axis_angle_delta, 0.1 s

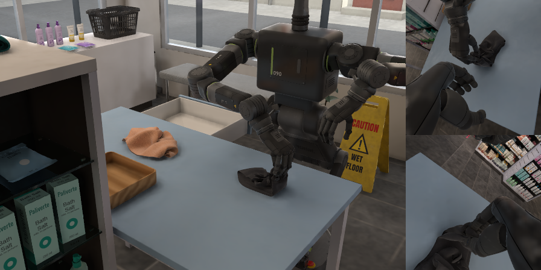R 434 193 876, 1 5 -100, 7 100 5, 0, tips 15 33 125, 20 49 125, 4 48 126, -12 47 122, -28 49 110. L 330 317 990, -10 10 -99, -70 70 14, 44, tips 15 -17 124, 21 -76 125, 4 -76 125, -13 -76 122, -27 -79 109. Base. Camera 1556 760 1557, -71 -57 -41, -62 78 0

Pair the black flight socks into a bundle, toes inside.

right position: -0.7 -4.9 0.8; rotation: 0.91 0.02 -0.41 4.3; gripper: 0.0; thumb: 0.2 2.0 -0.6; index: 0.0 -1.1 -0.4; middle: 0.0 -0.5 -0.3; ring: 0.0 0.1 0.0; little: 0.0 0.1 0.0
left position: 0.0 0.0 0.0; thumb: 0.0 0.1 0.0; index: 0.0 0.0 0.0; middle: 0.0 0.1 0.0; ring: 0.0 0.0 0.0; little: 0.0 0.0 0.0
base: 0.0 0.0 0.0
